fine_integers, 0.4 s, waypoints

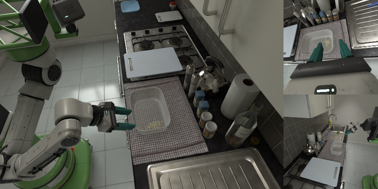R 642 -219 227, 78 14 -61, 9 -99 -11, 53. Camera 670 -588 796, 5 65 -76, 99 -15 -6
64232,-21883,22716,-27015,-496,-13069,5297

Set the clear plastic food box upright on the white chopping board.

71735,-19167,15115,-27033,734,-13205,5297
